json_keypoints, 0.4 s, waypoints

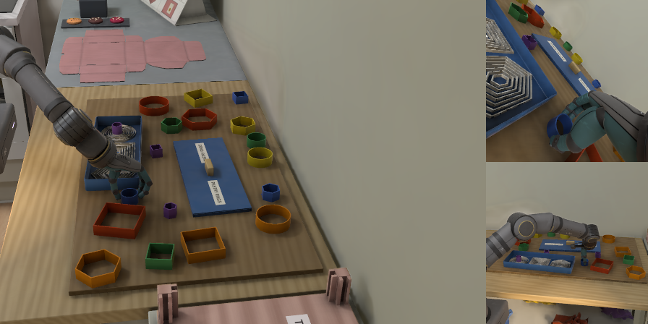R 498 -374 893, 0 0 -100, 98 17 0, 36, tips 13 14 105, 18 62 105, 4 63 105. Base. Camera 515 -1568 1661, 17 85 -50, 98 -18 3
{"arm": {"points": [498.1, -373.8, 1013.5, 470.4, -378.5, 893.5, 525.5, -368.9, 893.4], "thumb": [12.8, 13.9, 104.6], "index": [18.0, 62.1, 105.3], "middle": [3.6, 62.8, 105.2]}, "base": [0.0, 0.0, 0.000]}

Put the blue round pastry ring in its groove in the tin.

{"arm": {"points": [498.1, -374.7, 1013.4, 478.9, -377.0, 893.4, 517.1, -370.5, 893.4], "thumb": [13.9, 26.6, 102.5], "index": [17.5, 56.8, 104.2], "middle": [3.5, 58.9, 103.8]}, "base": [-0.2, 0.1, 0.000]}
